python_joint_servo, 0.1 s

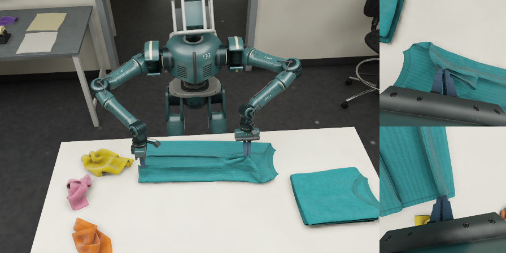R joints 86 53 -98 96 -104 69 -43, 527 -273 876, 24 0 -97, 97 0 24, 2. L joints 105 50 -120 111 67 -58 70, 516 227 914, 44 0 -90, 1 -100 0, 5. Torso joints 383. Base. Camera 1667 -27 2281, -70 -1 -71, 3 100 -4
right.servo_j([1.495, 0.918, -1.718, 1.678, -1.819, 1.205, -0.748])
right.gripper.move(0.002)
left.servo_j([1.839, 0.871, -2.094, 1.935, 1.172, -1.013, 1.222])
left.gripper.move(0.005)
torso.move(0.383)
base.move(0.000, 0.000, 0.000)

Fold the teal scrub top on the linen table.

right.servo_j([1.476, 0.953, -1.728, 1.747, -1.888, 1.162, -0.692])
left.servo_j([1.813, 0.900, -2.106, 1.993, 1.085, -1.004, 1.288])
left.gripper.move(0.000)
